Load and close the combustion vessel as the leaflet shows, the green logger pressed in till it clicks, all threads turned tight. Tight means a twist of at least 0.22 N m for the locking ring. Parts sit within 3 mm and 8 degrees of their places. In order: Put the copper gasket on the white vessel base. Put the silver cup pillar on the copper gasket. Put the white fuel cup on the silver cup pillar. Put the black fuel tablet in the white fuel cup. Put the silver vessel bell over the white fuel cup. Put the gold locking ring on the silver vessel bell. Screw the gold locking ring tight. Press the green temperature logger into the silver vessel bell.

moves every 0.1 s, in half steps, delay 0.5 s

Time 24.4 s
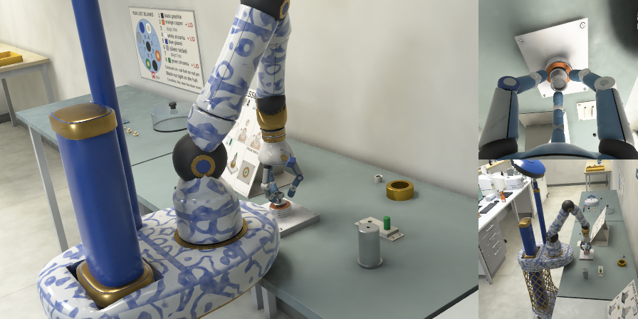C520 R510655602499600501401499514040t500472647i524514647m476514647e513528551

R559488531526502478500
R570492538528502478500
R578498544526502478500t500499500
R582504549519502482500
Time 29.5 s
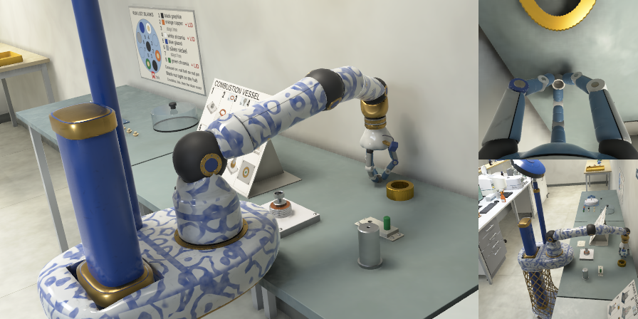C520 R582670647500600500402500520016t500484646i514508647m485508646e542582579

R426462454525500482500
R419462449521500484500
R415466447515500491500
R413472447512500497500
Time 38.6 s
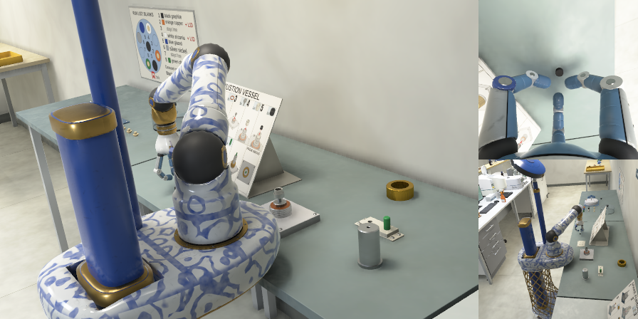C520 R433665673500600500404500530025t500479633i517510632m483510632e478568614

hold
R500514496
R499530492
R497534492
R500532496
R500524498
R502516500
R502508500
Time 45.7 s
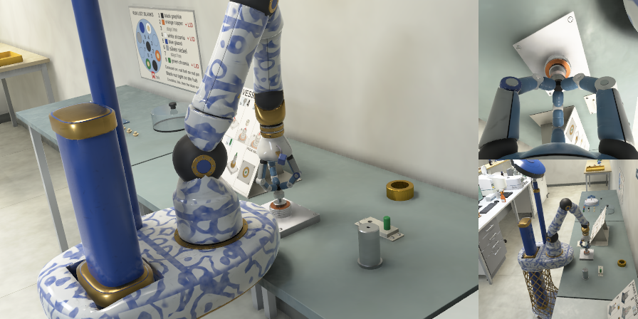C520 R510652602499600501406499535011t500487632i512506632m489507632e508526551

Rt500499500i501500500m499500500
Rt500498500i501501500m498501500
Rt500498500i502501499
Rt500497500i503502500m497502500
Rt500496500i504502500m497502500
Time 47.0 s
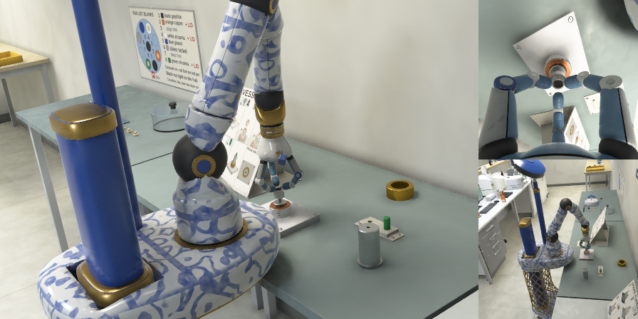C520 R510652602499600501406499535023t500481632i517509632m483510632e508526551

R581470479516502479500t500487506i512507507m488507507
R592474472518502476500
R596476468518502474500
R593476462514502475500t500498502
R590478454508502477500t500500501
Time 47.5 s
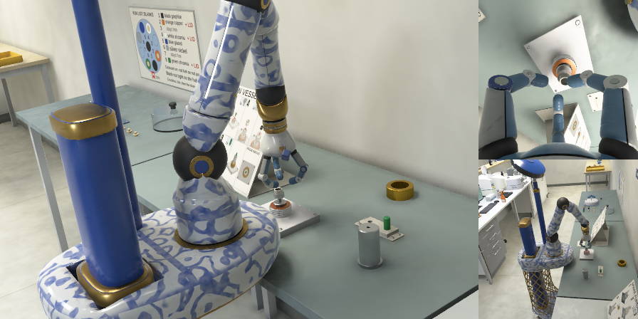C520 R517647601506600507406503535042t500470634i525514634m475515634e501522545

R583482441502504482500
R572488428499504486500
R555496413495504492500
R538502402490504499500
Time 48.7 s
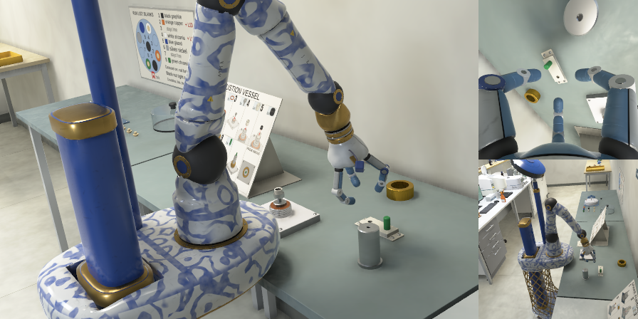C520 R556642556522597509410517540059t500462640i533519639m467519639e496520523

R499504486
R500502496498500504500
hold
hold
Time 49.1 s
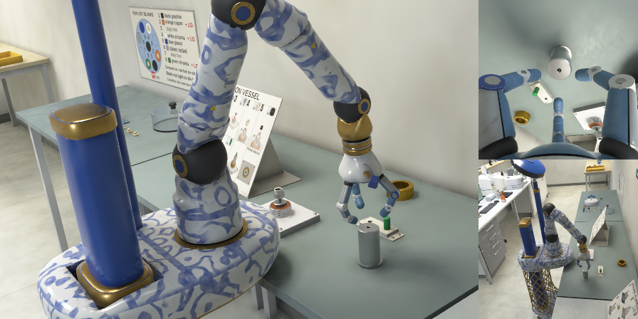C520 R555646541504600502408502540059t500462640i533519639m467519639e502525513

hold
hold
hold
R503518506
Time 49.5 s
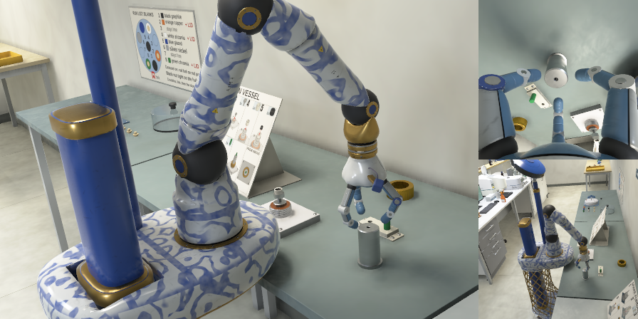C520 R555647539500600500408500539059t500462640i533519639m467519639e504526512

R505538510
R505544508
R502540502t500502498i498499497m502499497
R500532500t500505493i496498494m504497494
R500522500i496498494m504498494
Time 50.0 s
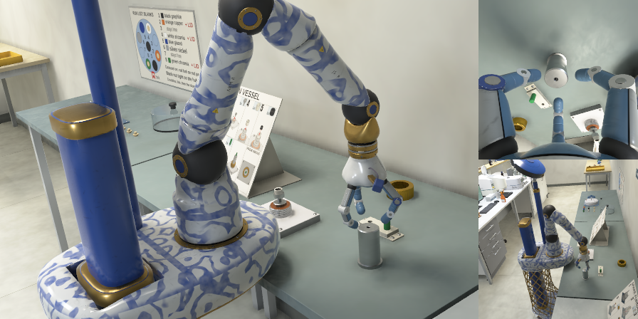C520 R555648539500600500408500540059t500462640i533519639m467519639e506527512

R498512500t500503496i496498496m504498496
Ri496498499m504498499
Ri496498500m504498500
Rt500502500i495497500m504497500
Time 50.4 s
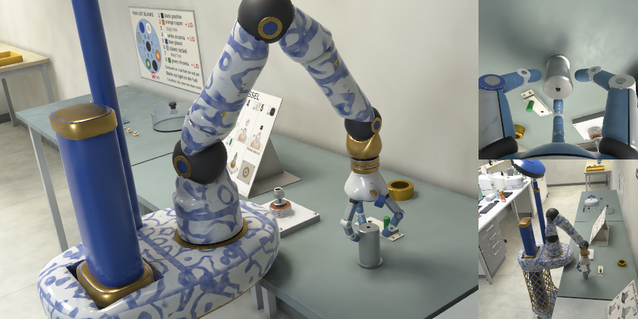C520 R555657540499600500408499540054t500465637i530517636m470517636e513531511

Rt500503500i499500500m505497500
Rt500504499m500500499
Rt500501500i496497498m504498498
Rt500506497i488493493m511494493
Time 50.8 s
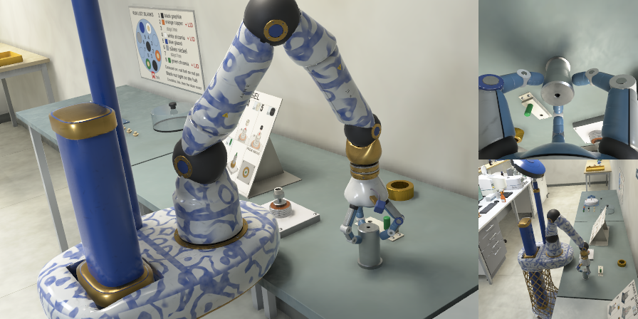C520 R555659540500600500408500540045t500468633i526515633m474515633e514531511

Rt500511495i482489489m517490489
Rt500513494i481489488m518489488
R502494500m517490489
R503480506500500496500m517491490
R501464516501498492500
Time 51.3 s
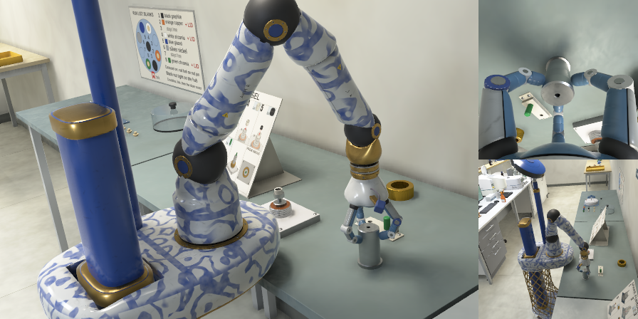C520 R555659540500600500408500540040t500470633i524514632m477513632e514531511

R499458536507496483500
R503456556510496475500
R504454572510494473500
R503452582512492471500
R499452586512492473500
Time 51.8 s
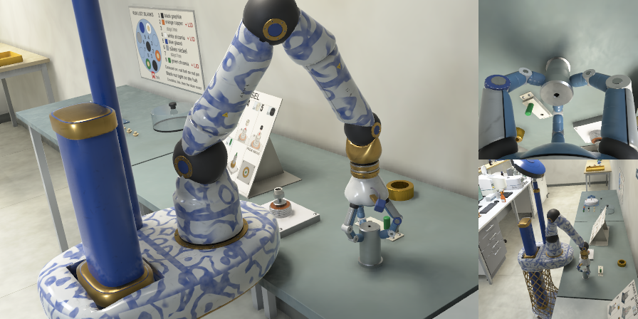C520 R556656541502600500408502539039t500470633i523513632m477513632e511529513

R495452587510492477500
R489454587511492485500
R479458586511490491500
R463462581510490497500
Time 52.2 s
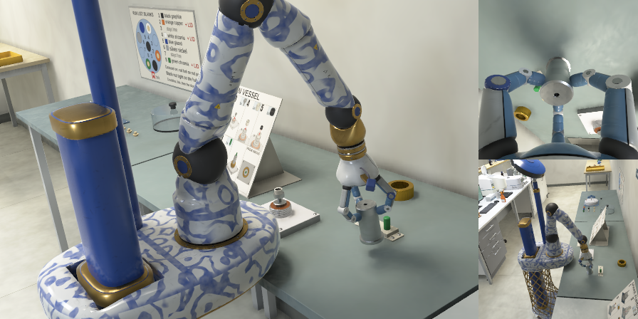C520 R557647554520598507408516536039t500470633i524513632m477513632e500521524

R450468575506490501500
R443478561503490506500e472496506
R442488547501492510500e498500480
R441488537499494512500e506502473
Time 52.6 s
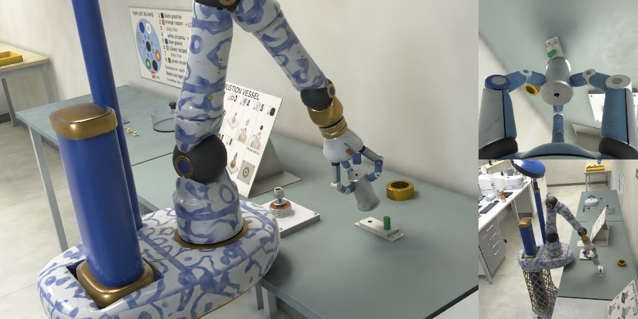C520 R555637574534593516409527532039t500470633i524513632m477513632e489518533

R427490538493492515500e503504486
R415492539488492519500e498502504
R413498536484492523500t500513493i482490489e485500535
R417500533482492526500e465502563
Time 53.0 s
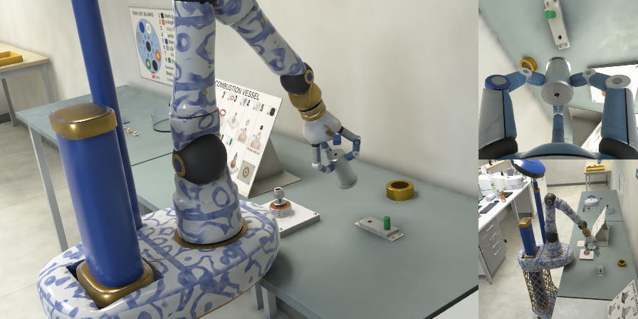C520 R544632589531593520407525527039t500470633i524513632m478513632e481516536

R428500528482494524500e454506570
R444500523486496519500e457510562
R463502513491496515500e476508542
R479498508495498508500e490504523
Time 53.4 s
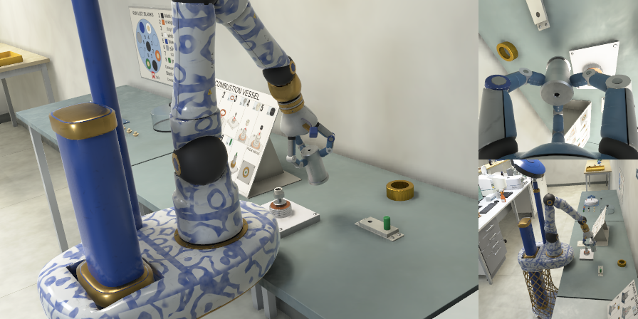C520 R527631597519597514403516520039t500470633i524513632m478513632e479516539

R490496503e497504508
R496496500500498502500e500502502
Re500502500
R500496500500500502500e504500500
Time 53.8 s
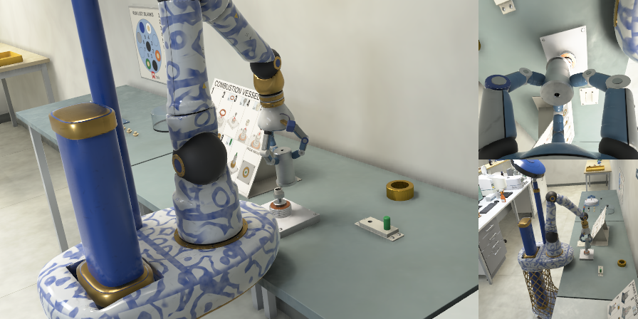C520 R512632602503600502401503516039t500470633i524513632m478513632e470518553

Re506500497
hold
hold
hold
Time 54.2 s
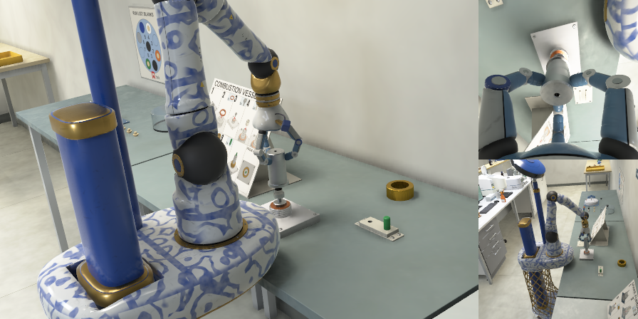C520 R510633602500600500401500514039t500470633i524513632m478513632e469518554

hold
R498504500500500496500
R496512500499500494500
R496522500
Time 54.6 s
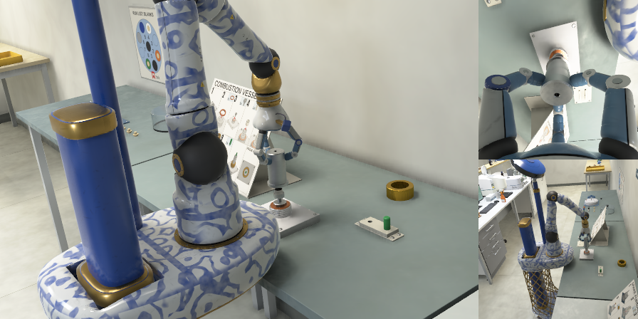C520 R510633602500600500401500514039t500470633i524513632m478513632e470518554

R498532500500500498500
R500536502
R500536500t500513492m516491491
R500530498
R500520498
R500512500
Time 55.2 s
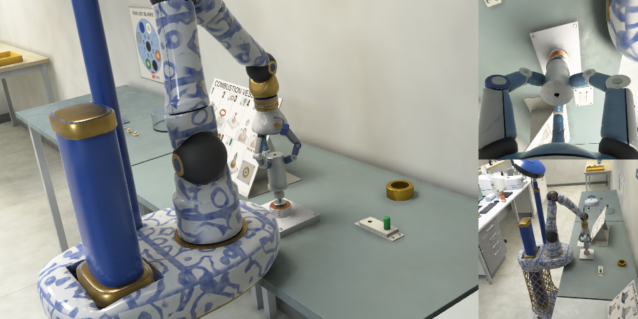C520 R509637602502600500401502514039t500470633i524513632m478513632e467520560

R502508500
hold
hold
hold
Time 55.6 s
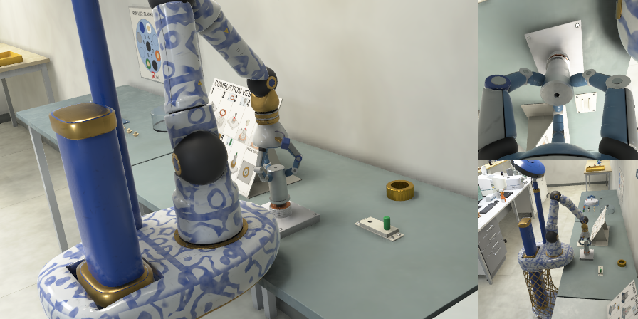C520 R509645602503600499401503514039t500471633i524514632m477513632e466522568

R500500500t500507497i490494496m509495496
Rt500500501i499500500m501500500
Rt500499500i501500500m499500500
Rt500499499i501501500m499501500
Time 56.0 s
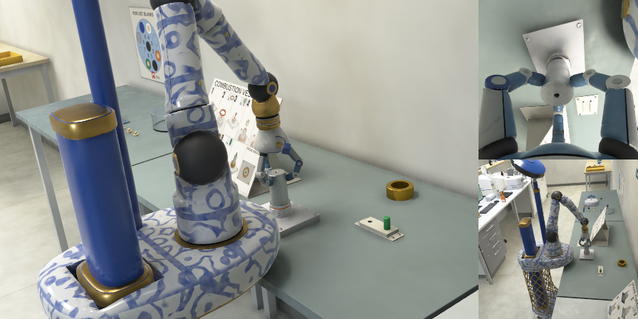C520 R509647603503600500401503514039t500471633i523514632m477513632e466523569

Rt500499499i501501500m499501500
Rt500498500i502502500m498502500
Rt500494505i508505506m491505506
Rt500492507i507504507m492505507
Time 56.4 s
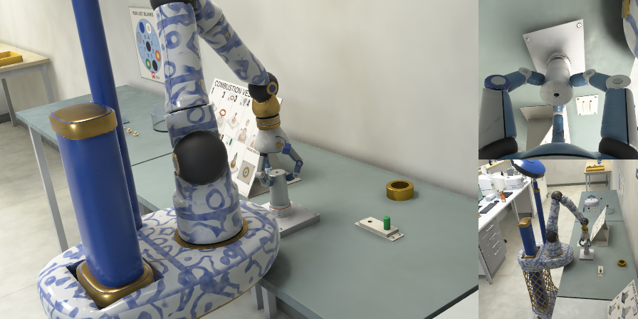C520 R509647603503600500401503514043t500468633i525515633m475514633e467523569

Rt500497504
Rm498501502
Rt500500501
Rt500501500
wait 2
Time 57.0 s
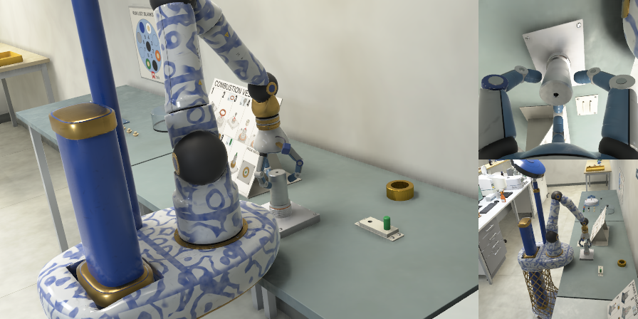C520 R509647603503600500401503514060t500461639i532519639m468519639e466523569

Rt500499501
Rt500499501
hold
hold
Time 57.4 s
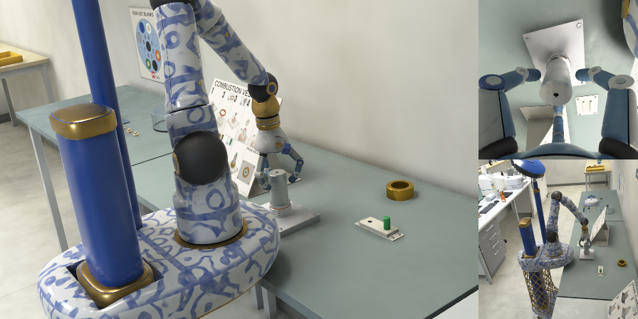C520 R509647603503600500401503514060t500462639i533519640m467519640e466523569

R500488500
R500476500
R500470500
R500472500
R500472498
R498470496502500498500
R495472490510500495500e528480427
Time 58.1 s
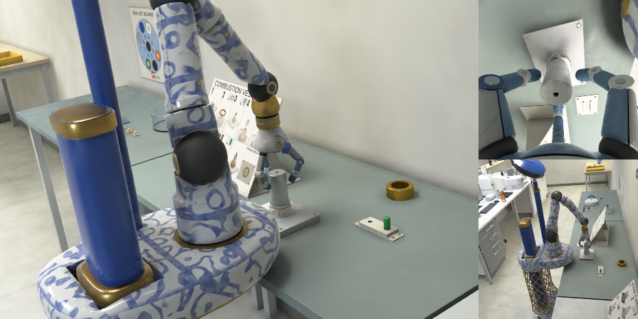C520 R509645603503600500401503515060t500462640i533519640m467519640e466522567

R490480481515500493500e565478392
R488488477517500490500e609490364
R488492481519500492500e602506377
R493492491518500494500e550510423
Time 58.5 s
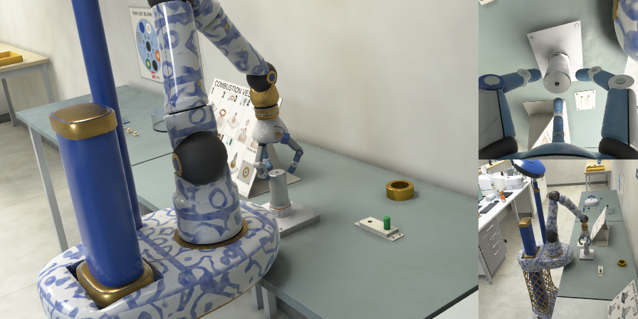C520 R509639602503600500401503514060t500462640i533519640m467519640e467519559

R496494498508500495500e513504469
hold
hold
R500500498
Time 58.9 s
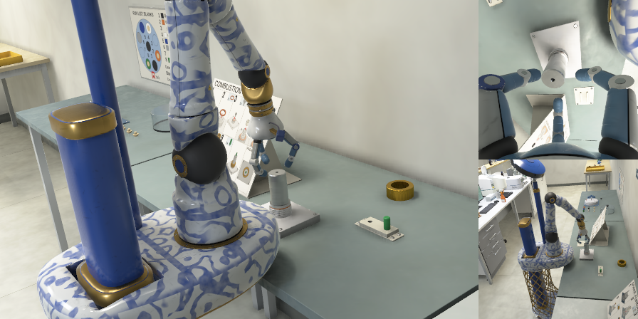C520 R507635599509599512401507515060t500462640i533519640m467519640e486517532

hold
hold
Re492498505
Re479496510
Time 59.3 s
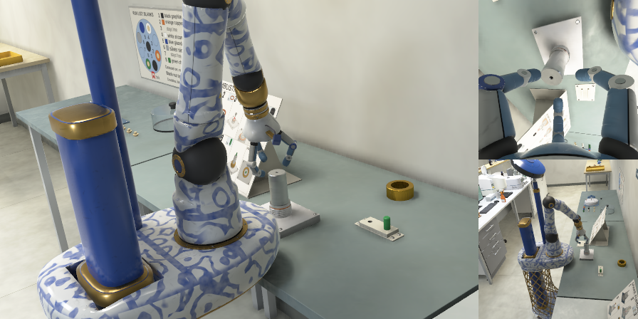C520 R507634598512598518402509515060t500462640i533519640m467519640e487518528

Re473494512
Re473496512
Re477496510
Re483498508
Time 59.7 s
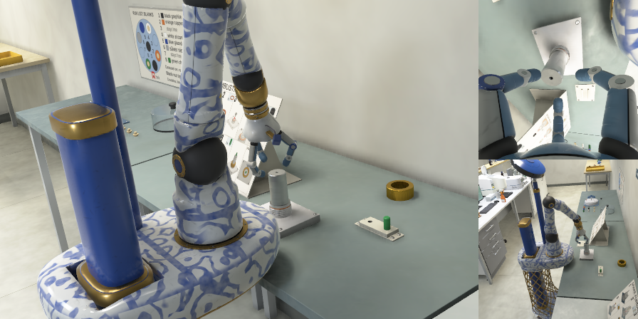C520 R507634598511598517402509515060t500462640i533519640m467519640e487518529

hold
hold
hold
R502500502
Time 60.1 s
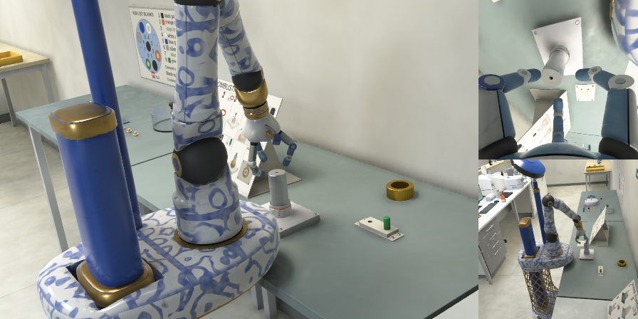C520 R507634598512598517402509515060t500462640i533519640m467519640e481517531

R504496504502500500500
R507492509504498500500
R513488515506498501500
R518484521506498501500e512502495
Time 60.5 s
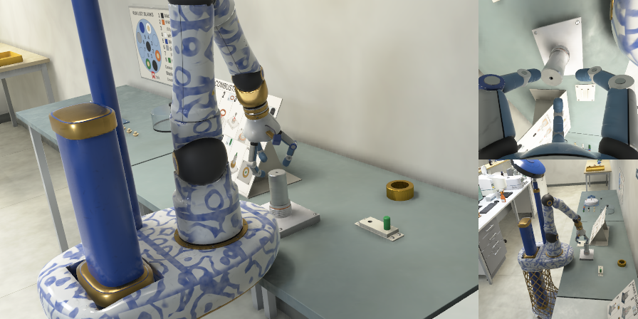C520 R507634598511598517402509515060t500462640i533519640m467519640e480516532

R524480524508498499500e517502492
R530478526510498501500e521502492
R535476529512496501500e524504494
R541476531512496501500e528504496
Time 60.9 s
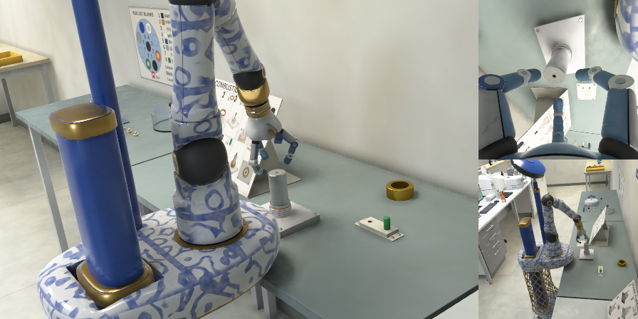C520 R508633600511597520401508514060t500462640i533519640m467519640e481517531

R547476530510496499500e532506497
R553480530510496499500
R559484527510496499500
R562488525508496499500e537510509
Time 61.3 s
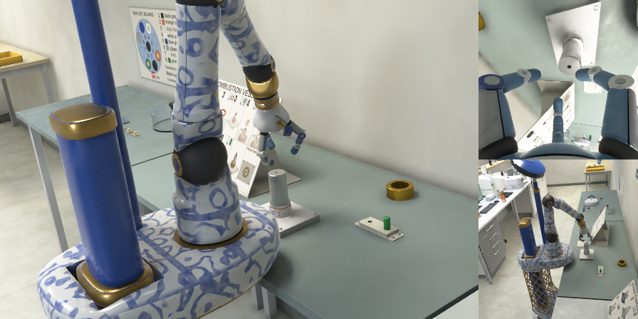C520 R515628606509596527401506513060t500462640i533519640m467519640e485517530

R568494522506496497500e536510517
R572502518506496496500e536510521
R573508512502496496500e534510527
R575514508499496494500e531512533
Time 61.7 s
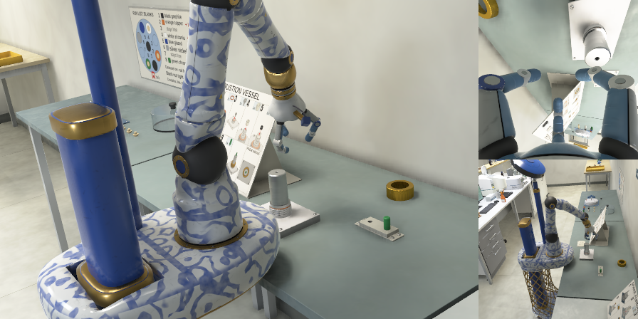C520 R526623613508593535401505510060t500462640i533519640m467519640e493519530

R575518506497496490500e525512536
R574520500495496488500e522512540
R572522496493496489500e518510545
R570520494491494487500e514510545
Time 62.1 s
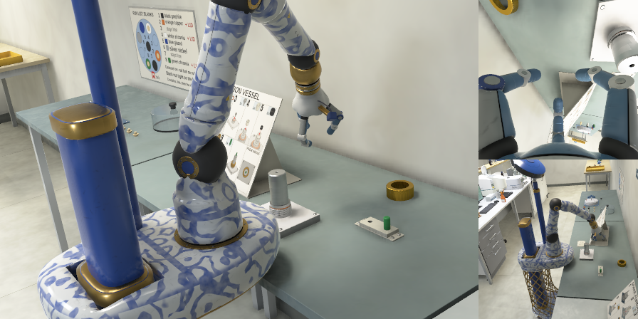C520 R541623617507592538400505506060t500462640i533519640m467519640e502522534

R568518492489494485500e510512545
R563512491487494483500e504510544
R557508491489494483500e500508542
R551504492489494485500e497508538
